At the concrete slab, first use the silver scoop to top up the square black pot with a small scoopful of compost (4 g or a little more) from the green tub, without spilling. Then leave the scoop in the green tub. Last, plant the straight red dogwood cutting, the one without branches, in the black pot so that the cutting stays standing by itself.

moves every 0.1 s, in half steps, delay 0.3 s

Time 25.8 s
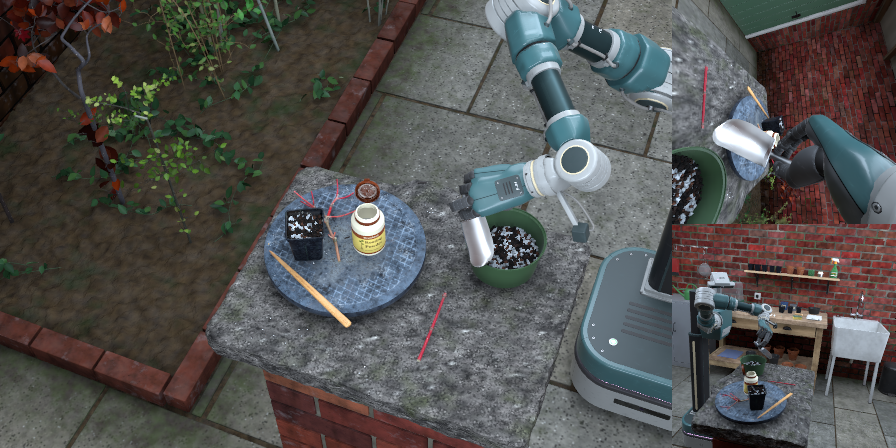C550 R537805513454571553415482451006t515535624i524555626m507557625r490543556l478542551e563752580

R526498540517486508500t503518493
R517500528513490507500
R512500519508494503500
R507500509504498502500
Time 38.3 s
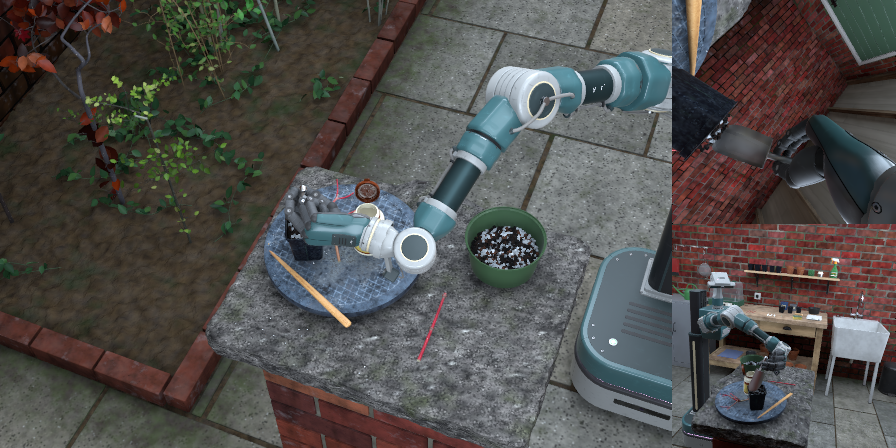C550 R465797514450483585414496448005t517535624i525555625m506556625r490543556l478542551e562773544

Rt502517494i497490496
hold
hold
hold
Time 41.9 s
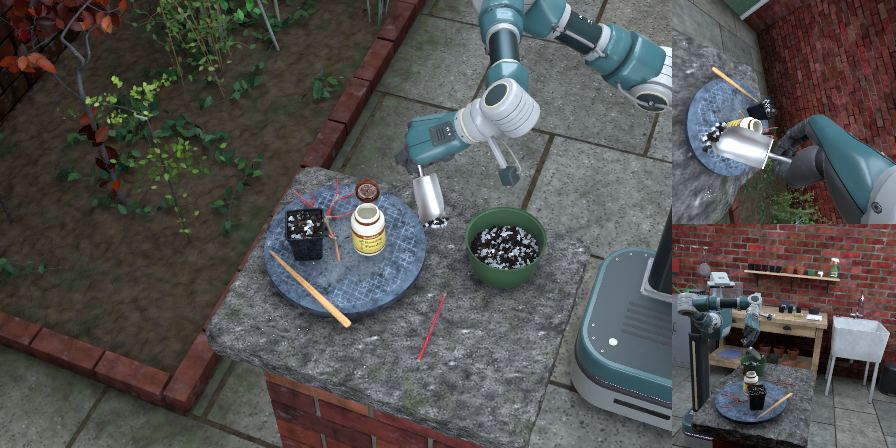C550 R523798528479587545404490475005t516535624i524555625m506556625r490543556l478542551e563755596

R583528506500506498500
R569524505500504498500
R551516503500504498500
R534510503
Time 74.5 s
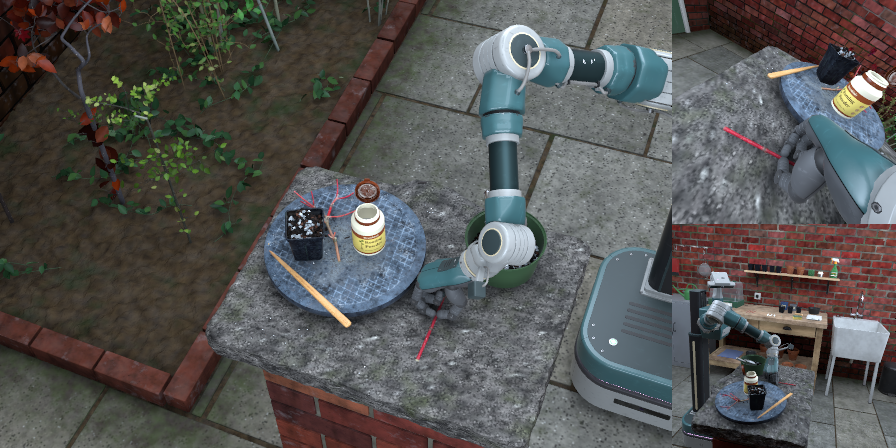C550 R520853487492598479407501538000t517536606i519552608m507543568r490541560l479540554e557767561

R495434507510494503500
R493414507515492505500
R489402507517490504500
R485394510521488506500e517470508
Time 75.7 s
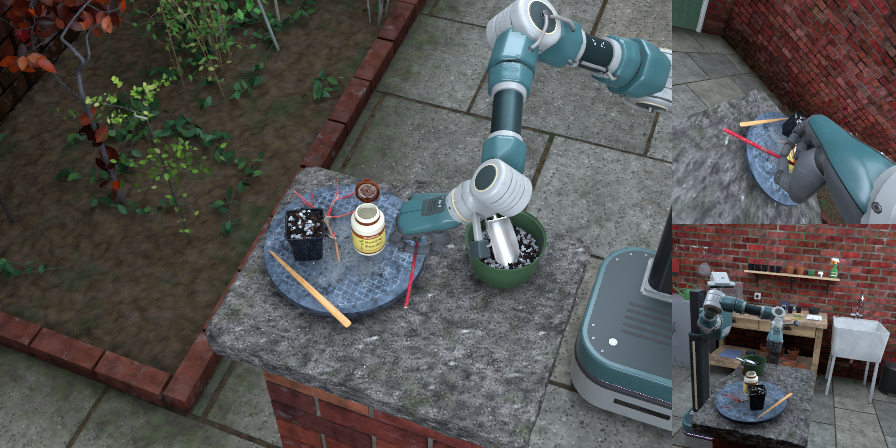C550 R509807493483597514402481511000t517536606i519552608m507543568r490541560l479540554e563755565

R464454522533480511500m500501498r499501498e494510499
R460464524531480509500m500500498l500501498
R460468524531480509500r500501498
R462472524533480511500m500500499
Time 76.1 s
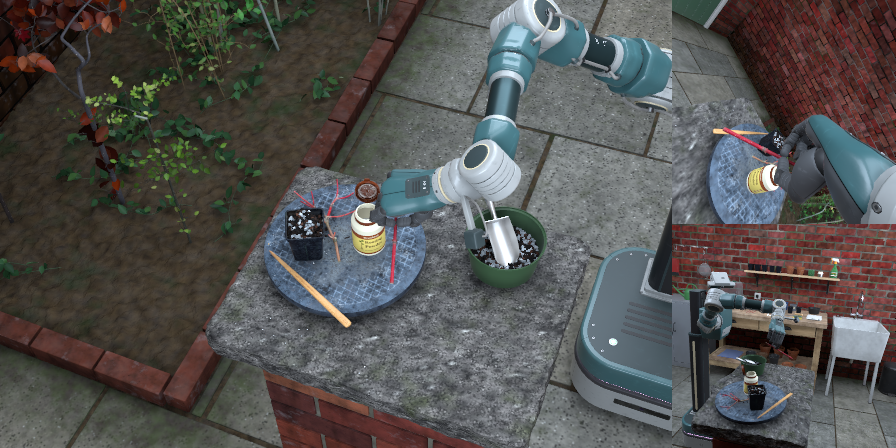C550 R500794499473589536404475490000t518536606i519551608m507545566r490542559l479541554e564755564

R462474524533480511500
R460480524533480509500
R458482526531480509500
R458486526531480511500
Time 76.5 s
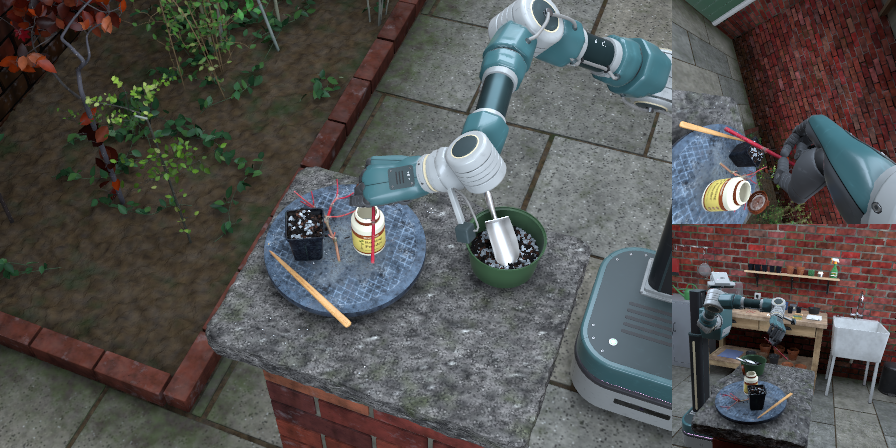C550 R492788503463579550407474473000t517536606i519551608m507544565r490542558l478541552e564754565

R460486526531480511500
R460488526533480509500e488512517
R460488526533480509500
R458492526531480509500
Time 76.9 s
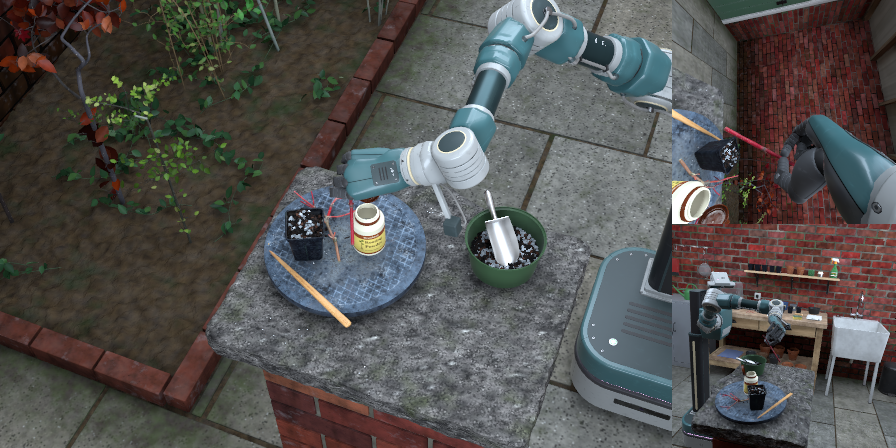C550 R481784509449561561415478452000t517536606i519551608m507545565r490542557l478541552e564754567

R461492528531480509500
R461496528533480509500
R461498528533480511500i501496497
R459510528531480509500t500503499i501497498m500500501r500500501l500499501
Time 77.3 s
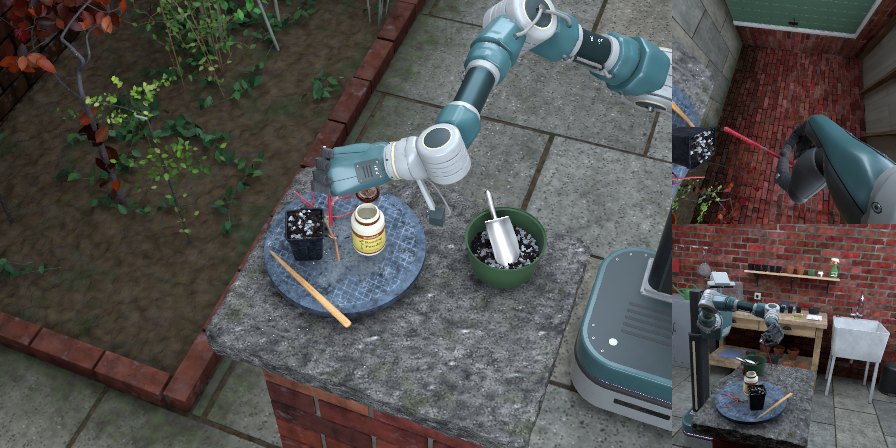C550 R473782514439546565423485438000t517536606i519551608m507545565r490542557l478541552e562755572

R462524526527482507500r500499502
R478542516517488506500m500499502l501499502
R495554507
R502548500
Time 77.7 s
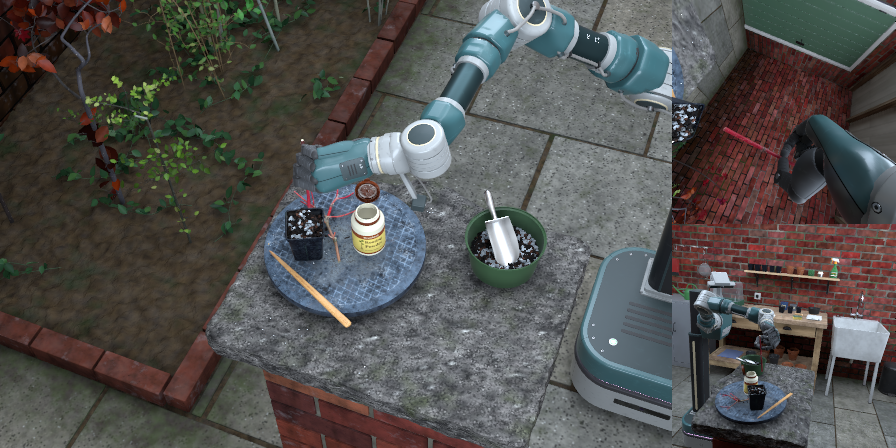C550 R464783520428527564433497426000t518536606i519551608m507545566r490542558l478541553e560757577

R504532502500500500500
R504516502
hold
hold
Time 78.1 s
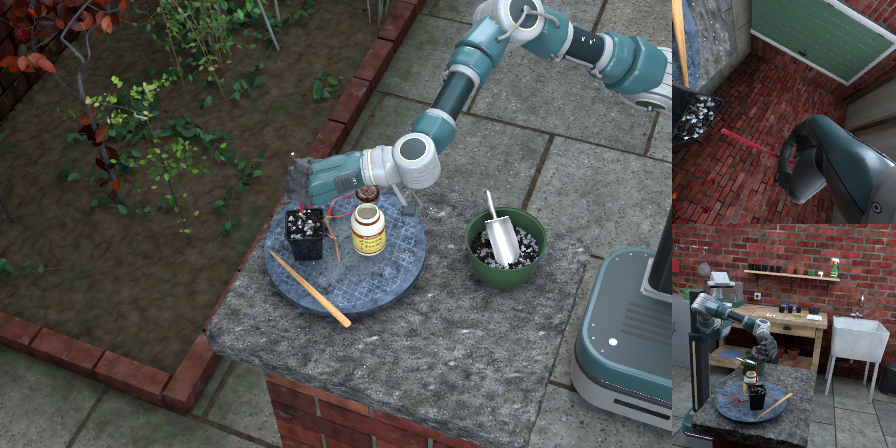C550 R461792521425522562436499423000t518536607i520551608m507544567r490541560l479540554e558760577

hold
hold
hold
R502494502
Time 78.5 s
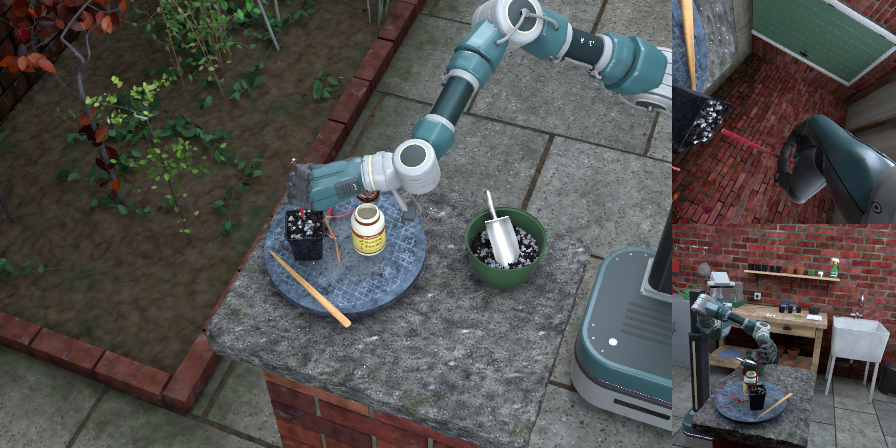C550 R461794521425522562436500423000t518536607i520551608m507544567r490541560l479540554e558760577

hold
R504496502
hold
hold
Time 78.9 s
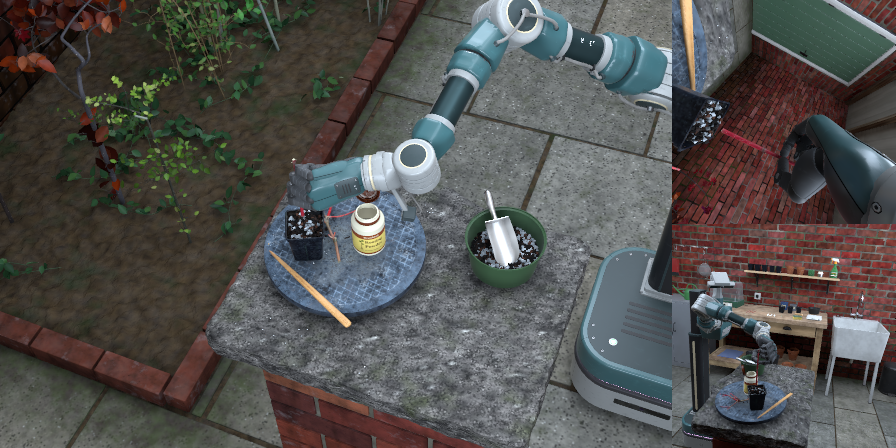C550 R461793521425522562436500423000t518536607i520551608m507544567r490541560l479540554e558760577

hold
hold
hold
hold
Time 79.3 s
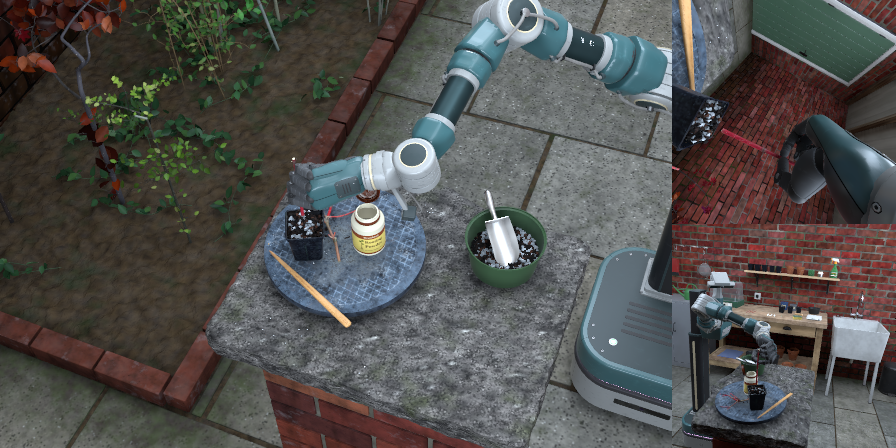C550 R461793521425522562436500423000t518536607i520551608m507544567r490541560l479540554e558760577

hold
hold
R504500502
R504510502498500500500
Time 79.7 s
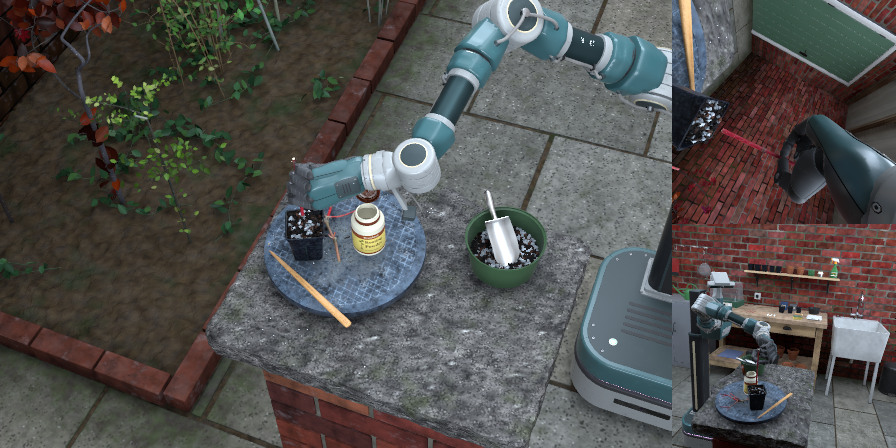C550 R461793521425522562436500423000t518536607i520551608m507544567r490541560l479540554e558760577

R504520502
R504530502498502500500
R504534500498502500500
R504536500
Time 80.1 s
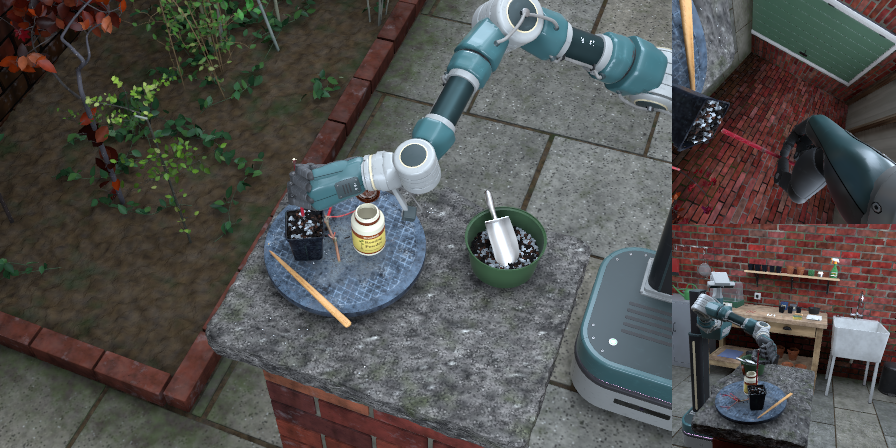C550 R462795521425523562436499423000t518536607i520551608m507544567r490541560l479540554e558761577

R502534502
R502532502
R502532502
R504532502
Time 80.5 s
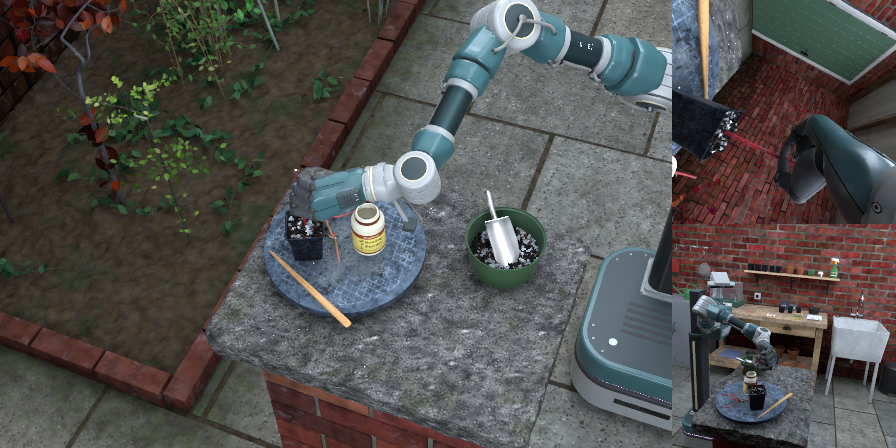C550 R462802521426523563435498424000t518536607i520551608m507544567r490541560l479540554e557763575

R504532502
R504530502
R502524502e492518497
R502514502
